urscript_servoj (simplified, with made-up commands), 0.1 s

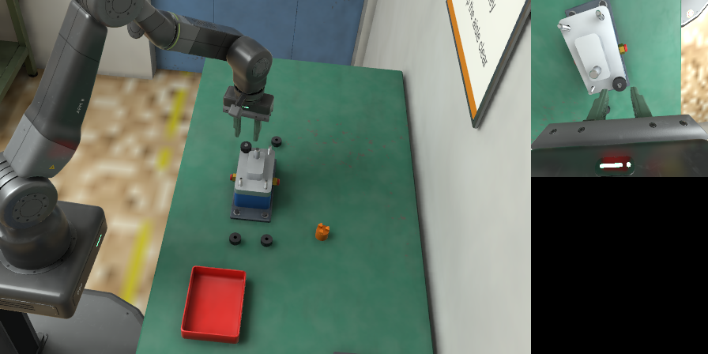R joints -48 42 80 0 58 145, 465 352 137, 0 0 -100, -99 12 0, 36. Torso joints 513. Base. Camera 591 -696 1175, -4 66 -75, 99 14 6
servoj([-0.8358, 0.7368, 1.3938, -0.0010, 1.0062, 2.5249])
rq_move(171)
set_torso([0.513])
set_base([0.000, 0.000, 0.0000])

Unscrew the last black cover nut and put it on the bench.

servoj([-0.8353, 0.7666, 1.4153, -0.0022, 0.9558, 2.5479])
